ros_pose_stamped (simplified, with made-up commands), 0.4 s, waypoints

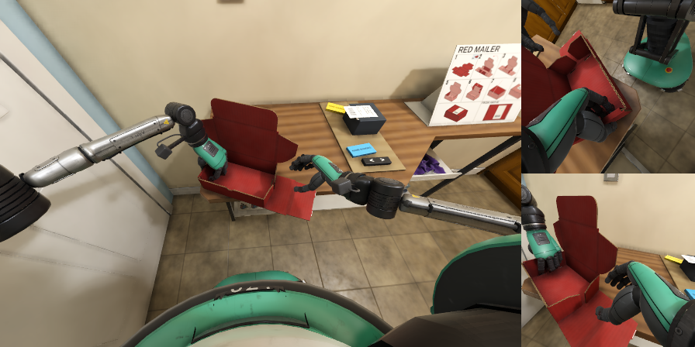R 389 -143 909, 22 56 -80, 97 -2 25, 51, tips 15 14 124, 21 80 125, 4 81 125, -12 81 122, -28 83 109. L 472 125 847, 14 30 -94, 39 86 33, 5, tips 18 -37 124, 28 -56 125, 4 -58 123, -12 -57 120, -28 -57 109. Base. Head -6 49. Camera 113 -8 1328, 58 -6 -81, -10 -100 1
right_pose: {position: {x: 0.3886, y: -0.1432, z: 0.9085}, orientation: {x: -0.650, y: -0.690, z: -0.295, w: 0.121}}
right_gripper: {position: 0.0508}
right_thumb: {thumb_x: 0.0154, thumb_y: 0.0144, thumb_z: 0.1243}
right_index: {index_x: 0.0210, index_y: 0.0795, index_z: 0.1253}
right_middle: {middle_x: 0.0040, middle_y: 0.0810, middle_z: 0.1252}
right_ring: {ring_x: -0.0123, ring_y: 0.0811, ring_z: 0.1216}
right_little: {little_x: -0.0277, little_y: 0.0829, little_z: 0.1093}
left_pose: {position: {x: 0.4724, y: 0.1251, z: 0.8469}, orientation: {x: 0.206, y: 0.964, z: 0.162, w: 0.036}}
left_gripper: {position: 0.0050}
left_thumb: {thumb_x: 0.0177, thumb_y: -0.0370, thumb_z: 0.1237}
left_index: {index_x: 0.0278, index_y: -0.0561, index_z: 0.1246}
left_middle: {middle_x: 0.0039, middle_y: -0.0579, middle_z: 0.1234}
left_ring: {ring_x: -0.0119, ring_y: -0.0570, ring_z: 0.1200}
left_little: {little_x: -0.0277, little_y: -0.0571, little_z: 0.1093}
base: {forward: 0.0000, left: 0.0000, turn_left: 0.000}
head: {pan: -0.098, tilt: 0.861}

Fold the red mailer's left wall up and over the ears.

right_pose: {position: {x: 0.3797, y: -0.1542, z: 0.9119}, orientation: {x: -0.567, y: -0.784, z: -0.245, w: 0.058}}
right_gripper: {position: 0.0518}
right_thumb: {thumb_x: 0.0154, thumb_y: 0.0137, thumb_z: 0.1242}
right_index: {index_x: 0.0207, index_y: 0.0807, index_z: 0.1252}
right_middle: {middle_x: 0.0040, middle_y: 0.0796, middle_z: 0.1252}
right_ring: {ring_x: -0.0124, ring_y: 0.0809, ring_z: 0.1216}
right_little: {little_x: -0.0276, little_y: 0.0833, little_z: 0.1092}
left_pose: {position: {x: 0.4717, y: 0.1257, z: 0.8460}, orientation: {x: 0.209, y: 0.963, z: 0.168, w: 0.038}}
left_gripper: {position: 0.0000}
left_thumb: {thumb_x: 0.0184, thumb_y: -0.0659, thumb_z: 0.1102}
left_index: {index_x: 0.0192, index_y: -0.0361, index_z: 0.1146}
left_middle: {middle_x: 0.0042, middle_y: -0.0549, middle_z: 0.1222}
left_ring: {ring_x: -0.0118, ring_y: -0.0558, ring_z: 0.1196}
left_little: {little_x: -0.0278, little_y: -0.0578, little_z: 0.1093}
base: {forward: 0.0000, left: 0.0003, turn_left: 0.000}
